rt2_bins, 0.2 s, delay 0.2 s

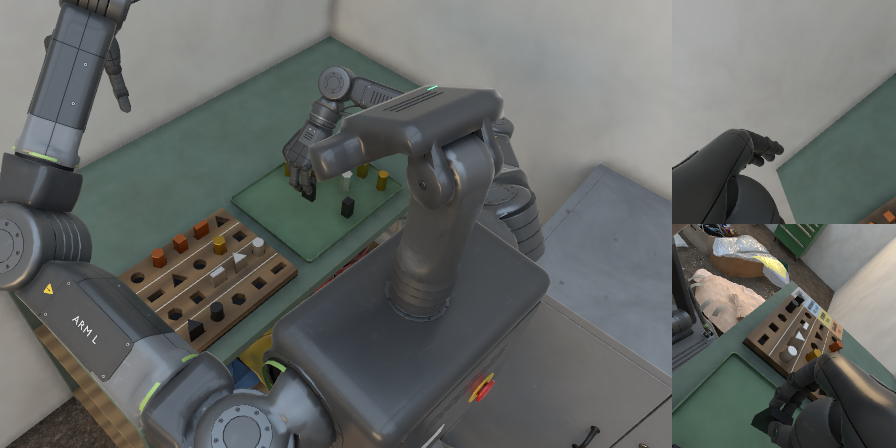R 460 -282 111, 0 -1 -100, -16 99 -1, 7, tips 15 34 124, 24 56 126, 6 57 125, -10 42 56, -22 41 51. L 565 49 454, 0 0 -100, -100 0 0, 96, tips 15 12 123, 21 -106 124, 4 -106 125, -13 -107 122, -28 -104 102. Base. Camera -172 323 992, 44 -49 -75, -69 -72 7

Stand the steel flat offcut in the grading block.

0 125 139 130 128 129 98 255 128 128 128 128 128 128 128 128 128 128 128 128 128 128 128 128 128 128 128 128 128 0 128 128 128 128 128 128 128 128 128 128 128 128 128 128 128 128 128 128
